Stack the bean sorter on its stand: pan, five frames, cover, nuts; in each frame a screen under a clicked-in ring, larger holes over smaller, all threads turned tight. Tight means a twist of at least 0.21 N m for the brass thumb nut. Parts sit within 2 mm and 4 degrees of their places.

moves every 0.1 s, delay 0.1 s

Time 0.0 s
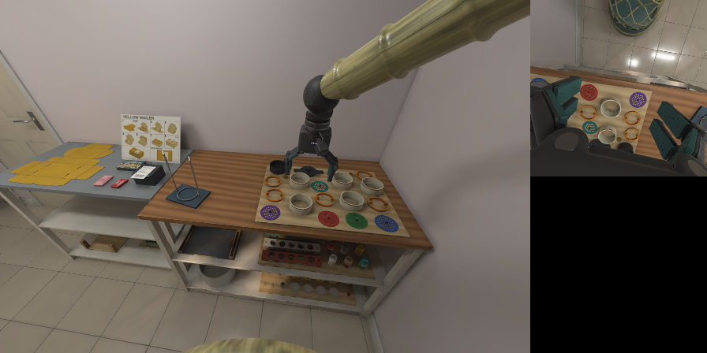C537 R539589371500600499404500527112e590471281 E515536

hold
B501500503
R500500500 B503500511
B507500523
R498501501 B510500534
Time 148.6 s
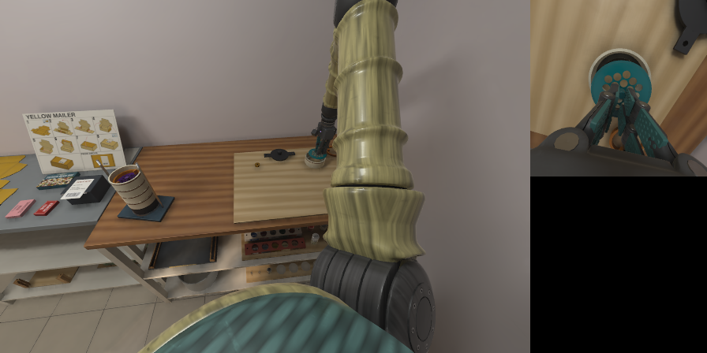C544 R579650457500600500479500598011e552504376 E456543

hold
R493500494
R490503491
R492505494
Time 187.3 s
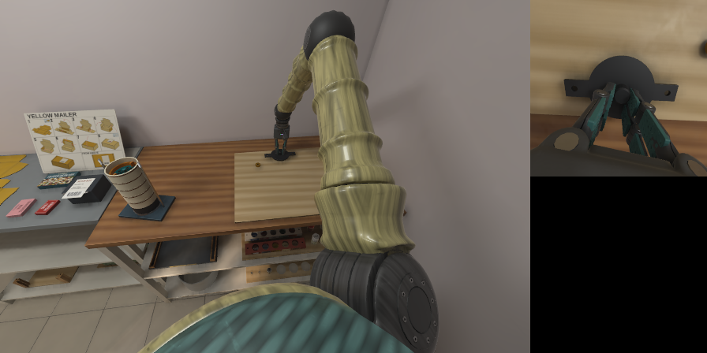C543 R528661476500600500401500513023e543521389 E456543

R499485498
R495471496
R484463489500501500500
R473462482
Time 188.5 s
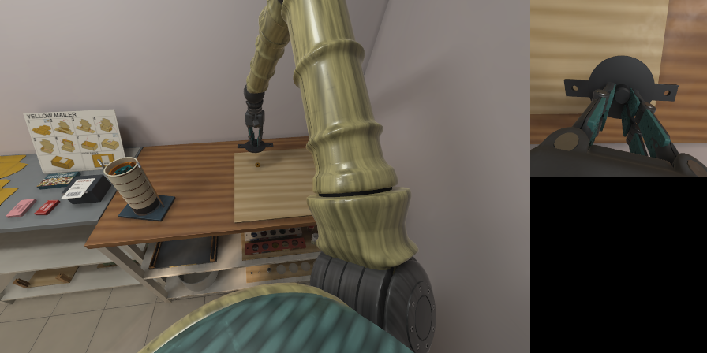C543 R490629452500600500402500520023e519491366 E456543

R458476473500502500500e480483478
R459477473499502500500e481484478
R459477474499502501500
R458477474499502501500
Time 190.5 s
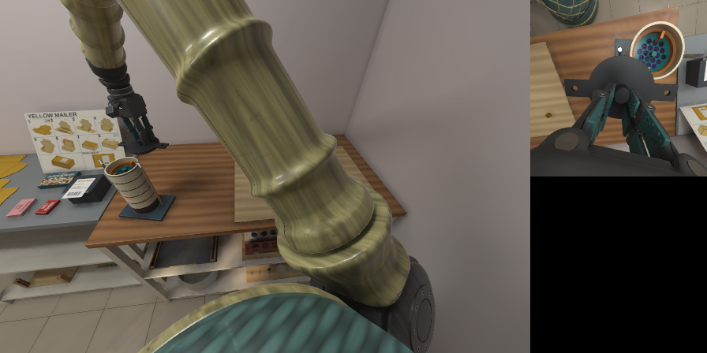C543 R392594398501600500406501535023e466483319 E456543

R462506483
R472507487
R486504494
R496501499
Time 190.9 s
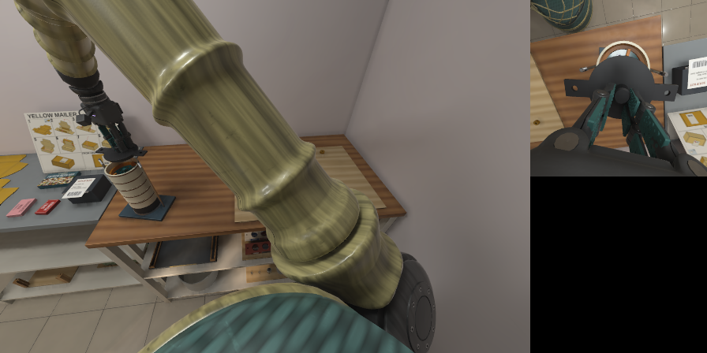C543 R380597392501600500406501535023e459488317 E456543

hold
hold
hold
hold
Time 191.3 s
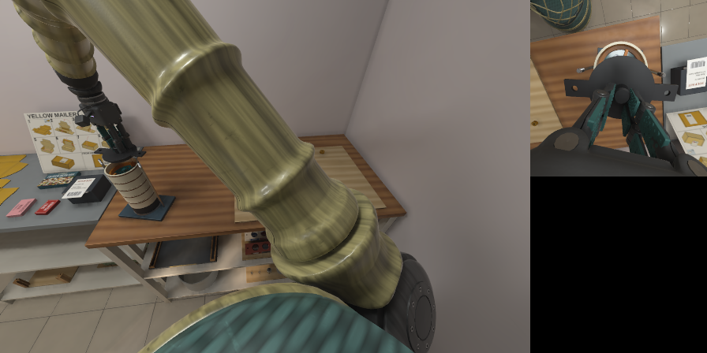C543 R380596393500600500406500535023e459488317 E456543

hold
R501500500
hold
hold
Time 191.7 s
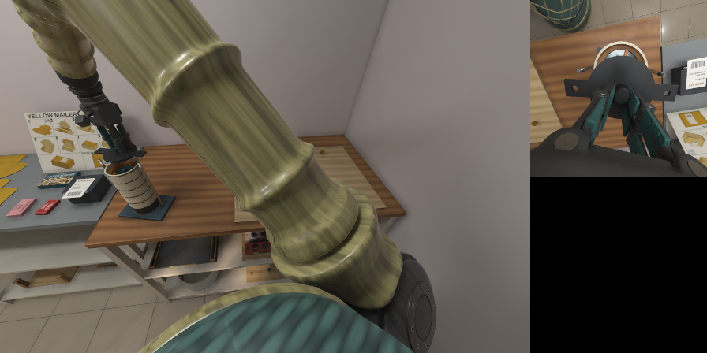C543 R380597393500600500406500535023e459488317 E456543

hold
R499502488e502496496
R498504478e507492498
R498505482e506495501
R499506493
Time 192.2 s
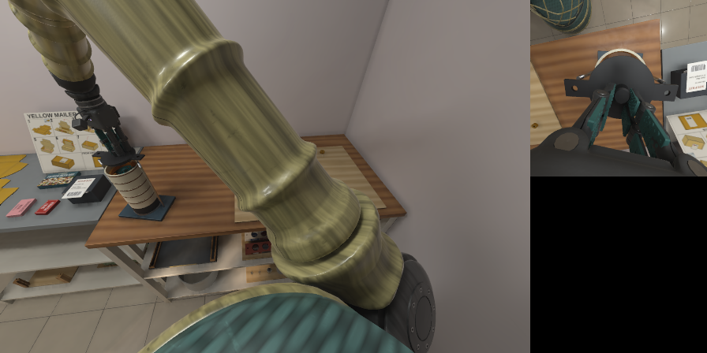C543 R379598387500600500406500535023e461486316 E456543

R500508500
R501508501
R501508500
R500509499
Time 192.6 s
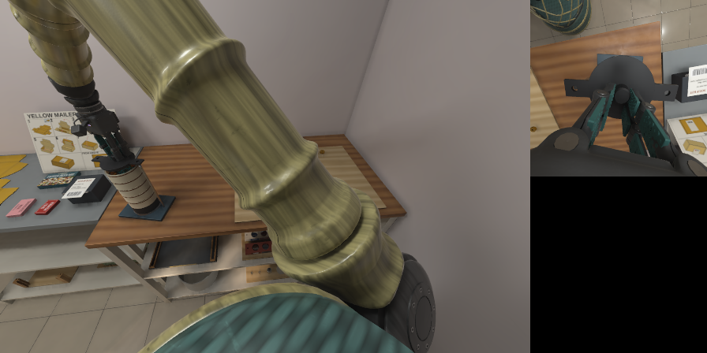C543 R379602386500600500406500535023e460487317 E456543

R500510500
R500510500
R500506500
hold
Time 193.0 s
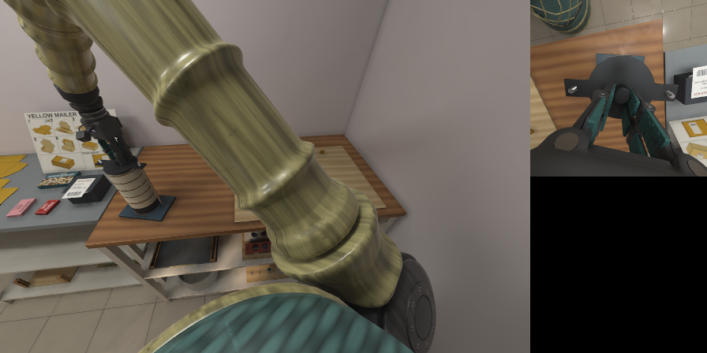C543 R379606386500600500406500535023e459488318 E456543

hold
R500500500500500500517
hold
hold
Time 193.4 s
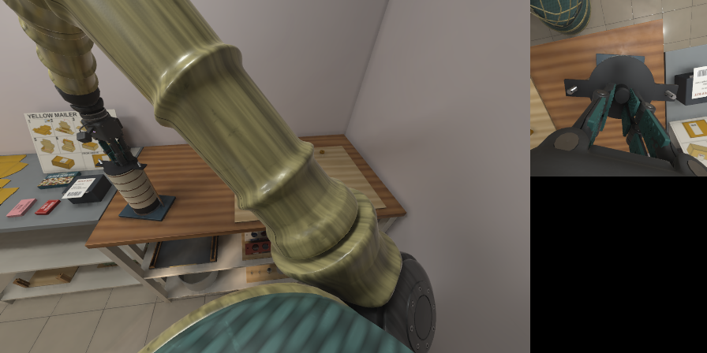C543 R379606386500600500406500535028e459488318 E456543

hold
R501493500500498500500
R503481501500494500500
R515478507500490500500
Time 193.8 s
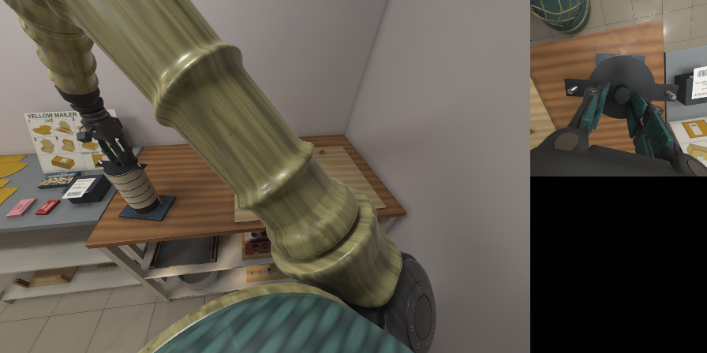C543 R380604387500600500406500533040e461487318 E456543

R533485516500487500500
R545495522500486500500
R549499524500485500500
R548502523500485500500
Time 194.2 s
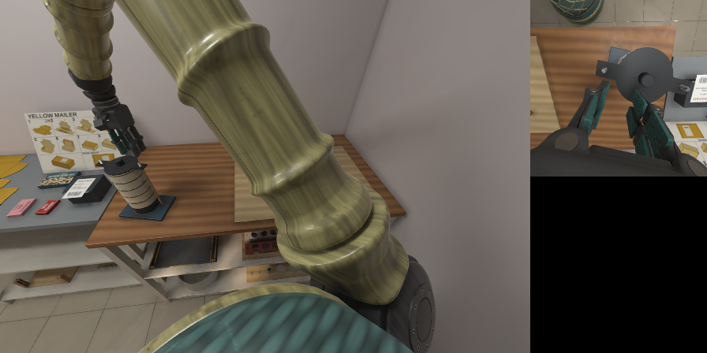C543 R394599394500600500401500514040e474480325 E456543

R547505523500485500500
R546512524500485499500e534496527
R544517525500485499500
R542521525500485500503
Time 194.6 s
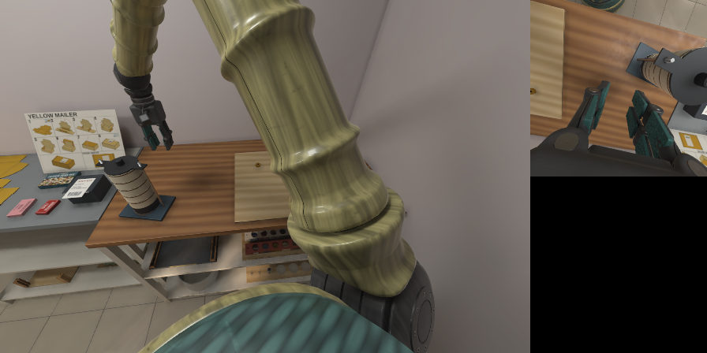C543 R415602404500600500400500491040e490478337 E456543

R541523523501485500500
R541525522501484499500
R541525523500484499500
R541525524500485500503
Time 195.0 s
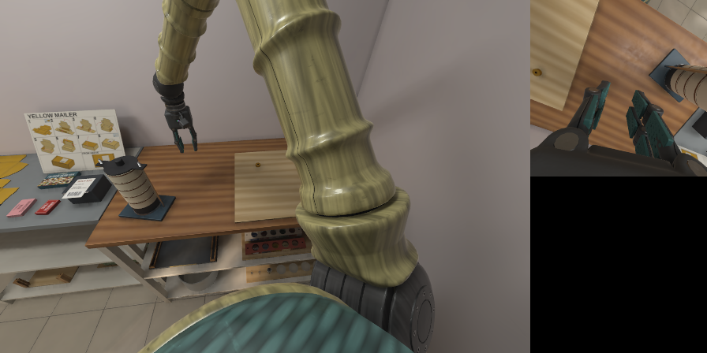C543 R433613415500600500406500467043e502481349 E456543

R541525524501485500500
R540524523501485500500e530514527
R540524523500485500500e532516527
R541524523500485499500e531516525
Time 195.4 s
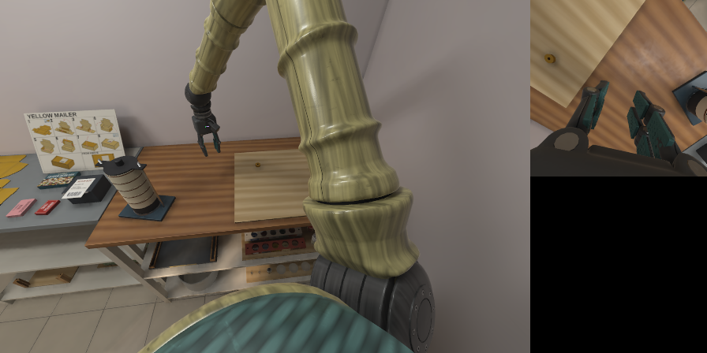C543 R452624425499600500416499446043e516487361 E456543

R541525524501485499503
R540525523501485500500
R541525523500485500500
R541524523500485500500
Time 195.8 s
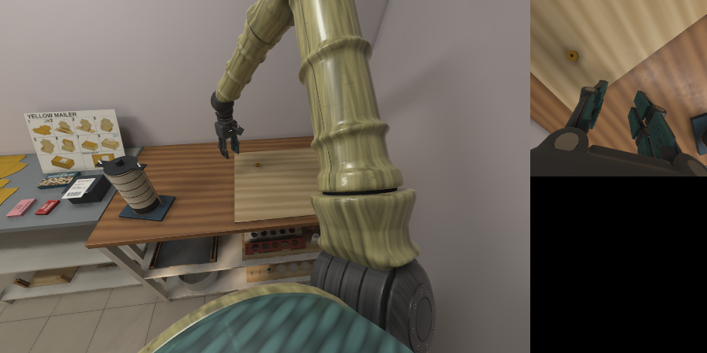C543 R470635435500600500431500428046e531496372 E456543

R541524523501485500500
R540526523501486500500
R538527522501487499500e530526518
R532528518501490499500e524525516
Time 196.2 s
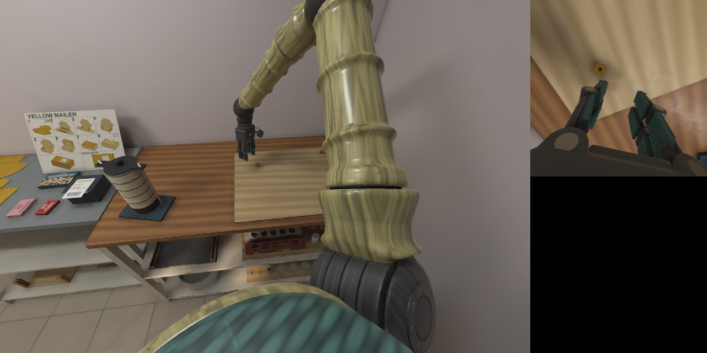C543 R488647446500600500448499414046e545506380 E456543

R523527513500494500500e513521513
R512520507500497500500e504514508
R504508502
R500500499
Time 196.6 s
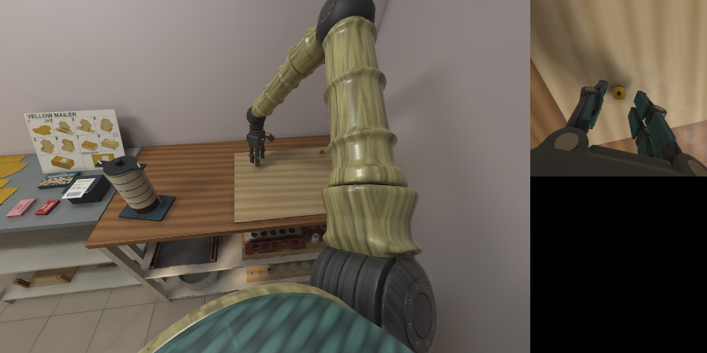C543 R496657450500600499456499410046e548513383 E456543

R499497499501500500500
hold
R499505499
R499513498
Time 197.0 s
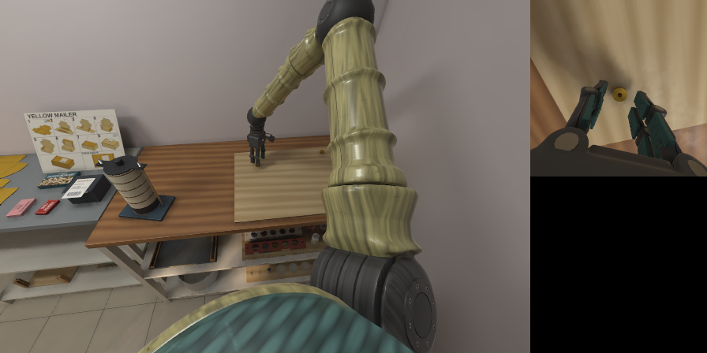C543 R496657451500600500456500410046e548513384 E456543

R499517498
R499517499
R499512499
hold
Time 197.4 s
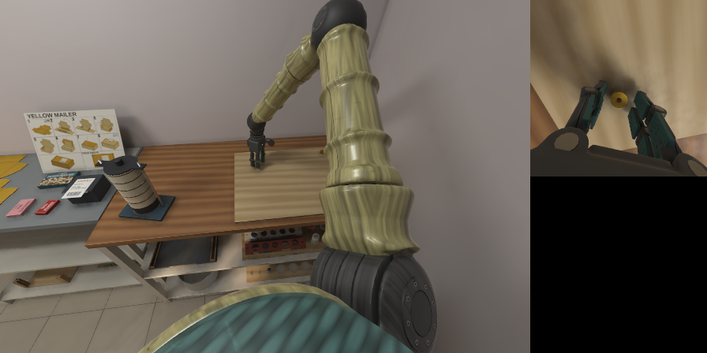C543 R496664450500600500456500410046e546517386 E456543

R500500499
R500499499500500500460
R500499499500500500460
R500499500500500500460
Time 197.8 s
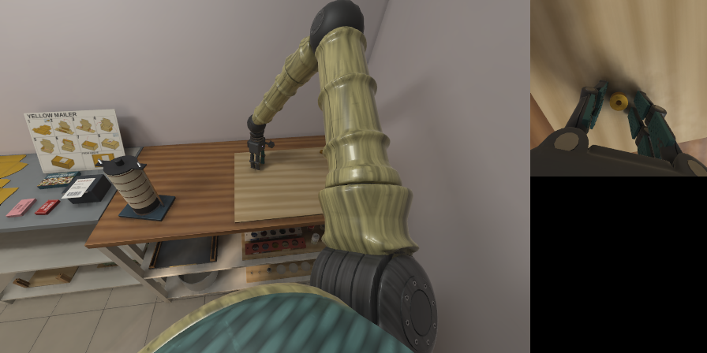C543 R496664450500600500456500410032e546517386 E456543

R500499499500500500475
R499499499
hold
hold
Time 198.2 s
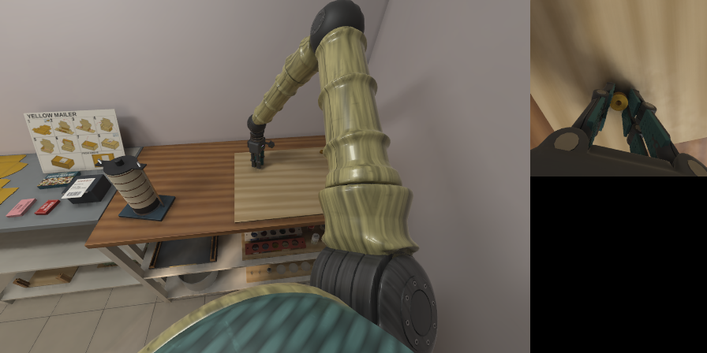C543 R496664450500600500456500410024e545517386 E456543

hold
R499485499
R497471497500498500500
R488463492500492500500
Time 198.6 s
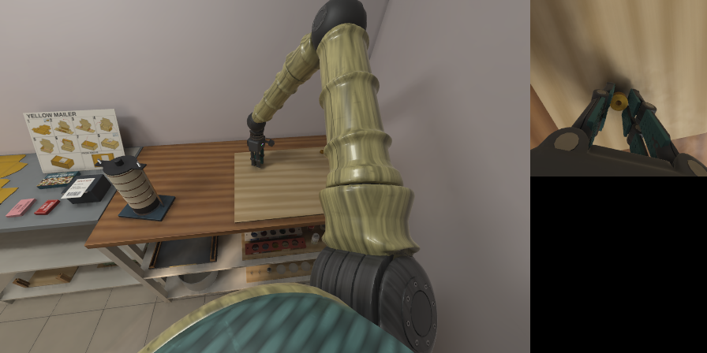C543 R495658449500600500457500410024e547513384 E456543

R479463487500487500500e504481489
R473469484500483499500e500484490
R470476483500482499500e497489493
R470480482500482500500e496491494
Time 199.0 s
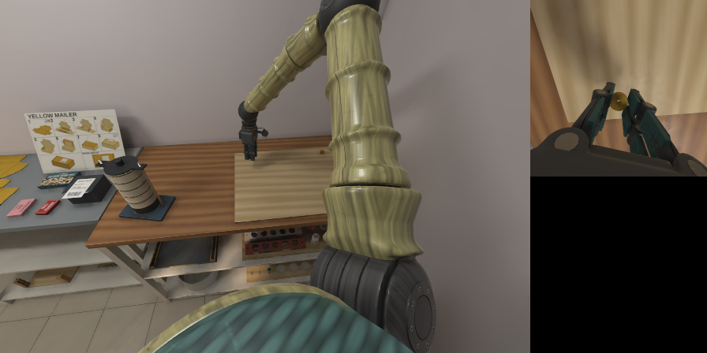C543 R485645444500600500479500402024e547506380 E456543

R470478483500481500500
R471478483500481500500
R471479482500481500500
R470479482500482500500
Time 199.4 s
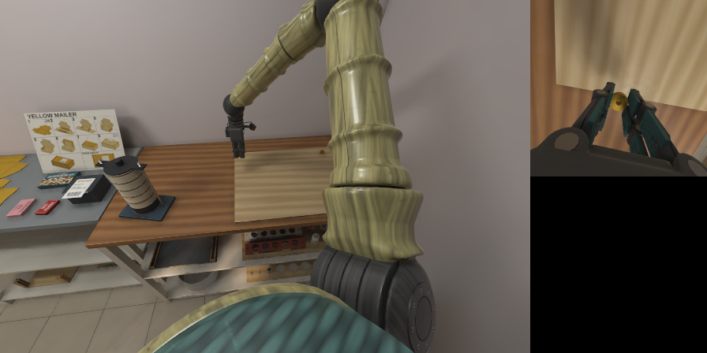C543 R472636436500600501508501400024e544502377 E456543

R470479482499482500500
R470479482499481500500
R471479483500481501500e498498498
R471478483500482501500e497498498
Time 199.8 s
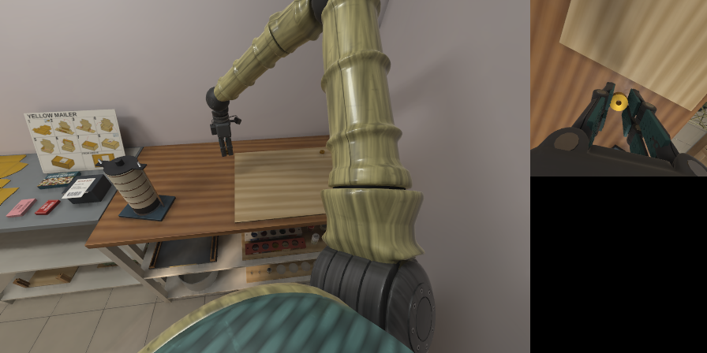C543 R459627429500600500536500407024e542500375 E456543

R471478483500482500500e494497498
R470479483500482500500
R470479482500481500500
R471479483500481500500
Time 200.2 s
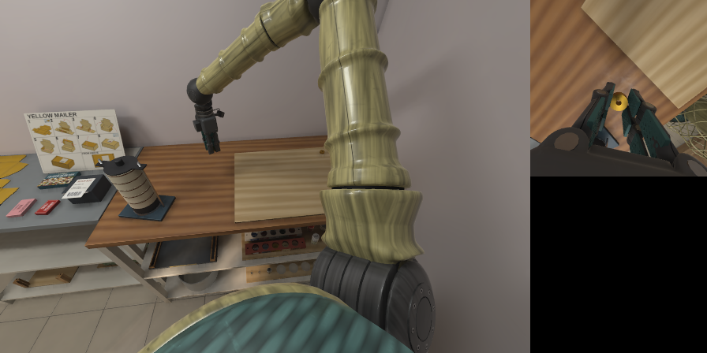C543 R446618421500600500561500421024e538498374 E456543

R471479483500482500500
R471479482500482500500
R470479482500482500500
R470479483500482500500
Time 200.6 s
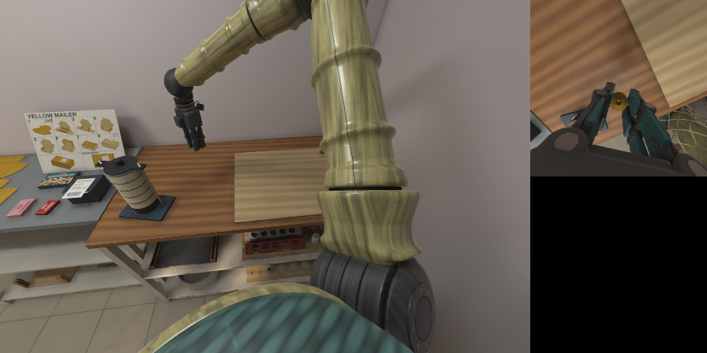C543 R433609414500600500580500441024e532496372 E456543

R470480483500481500500e489502500
R470480482500481500500
R469480482499482500500
R466483481499482500500
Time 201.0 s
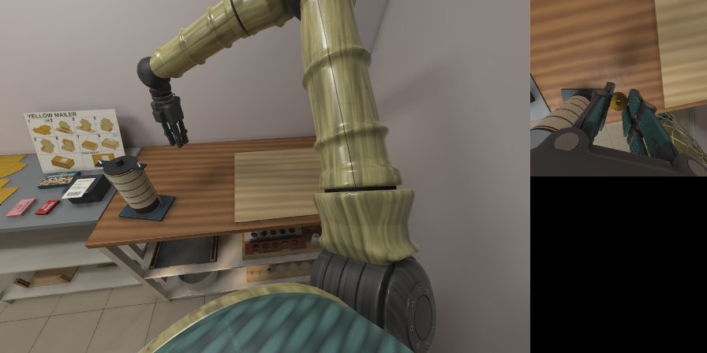C543 R419600406501600500594499466024e525497372 E456543

R463486480500481501500
R459489479500481501500
R455492478500482500500
R452496478500482500500e462510497
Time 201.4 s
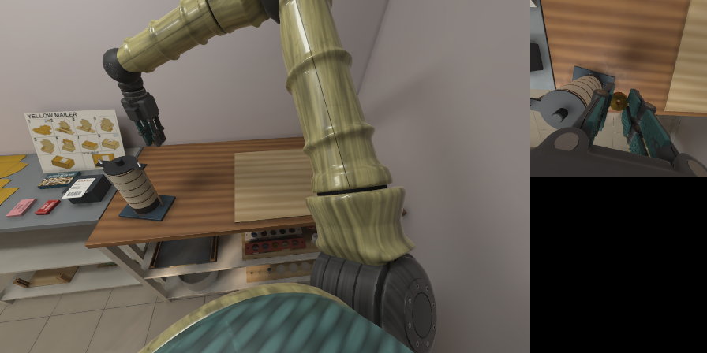C543 R401595398501600500600499494024e512498370 E456543

R451498477500482501500e462512497
R451499477500483501500e461513495
R451500477501484501500e458514492
R452502478501486500500
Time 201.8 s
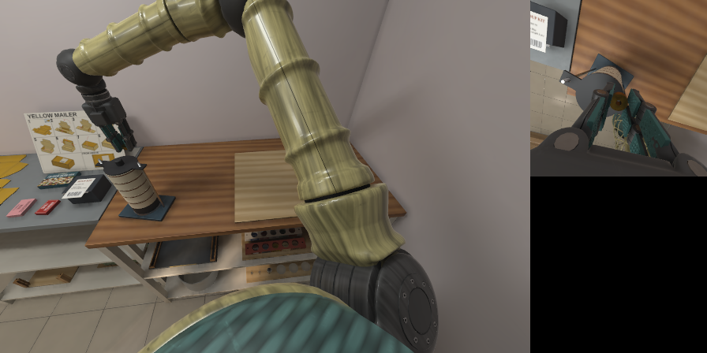C543 R380595388500600500598500520024e494504368 E456543

R454504478500488500500
R461506482500492501500
R472508487
R486505494
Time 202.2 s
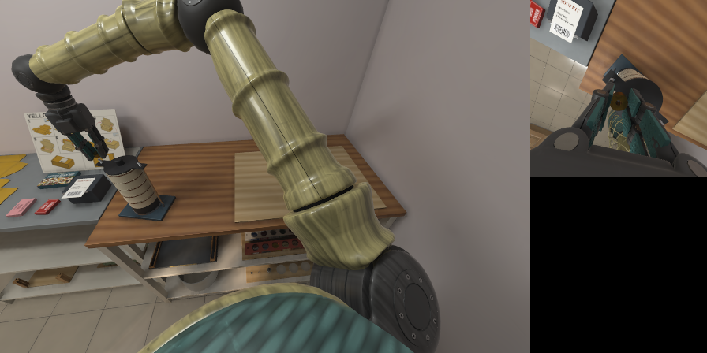C543 R363597380501600500595499532024e479510363 E456543

hold
R501499500
hold
R499500501
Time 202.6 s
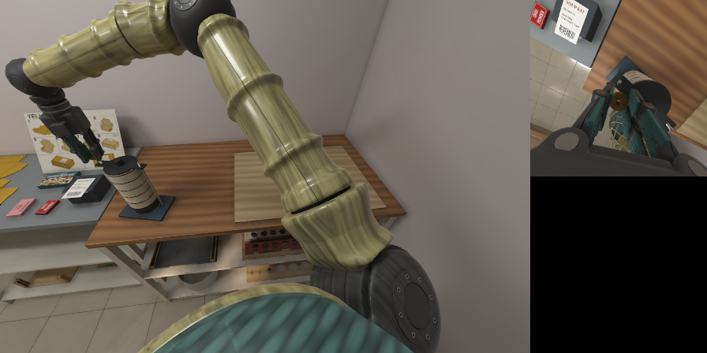C543 R362597380500600500595500532024e478510363 E456543

R495504508
R492507514
R494508512
R497507505
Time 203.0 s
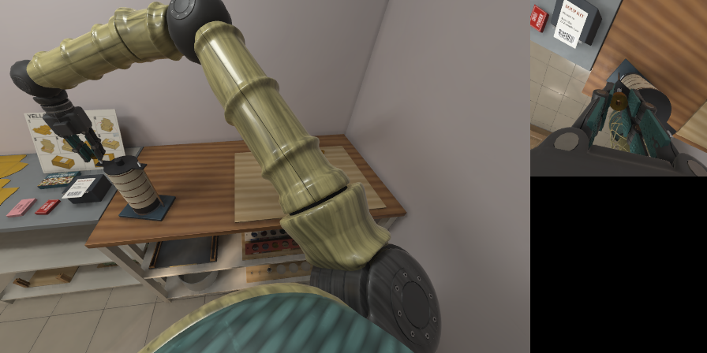C543 R359600384500600500595500532024e475514363 E456543

R500506499
R501506498
R500508500
R500510500500504500507
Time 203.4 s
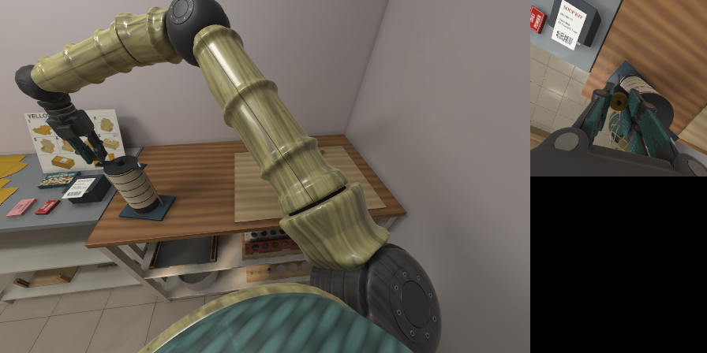C543 R359603385500600500595500532024e474515364 E456543

R500506500500523500500e497498497
R500501499500543500500e495491490
R500500499500553500500
R500500499500555500500
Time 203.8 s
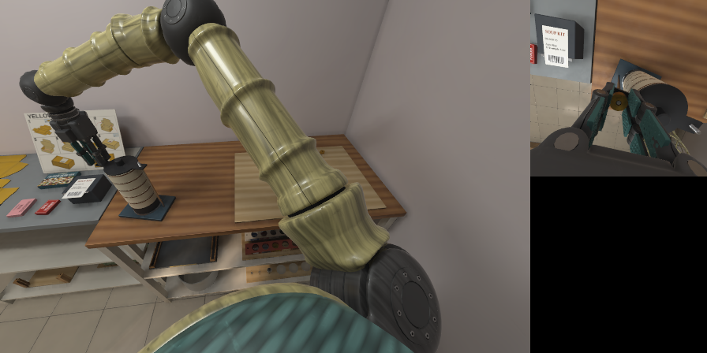C543 R359605385500600500597500478025e472512360 E456543

R500500499500555500500
R501500499500554500500
R501500499500555500500e490488481
R501500499500555500500
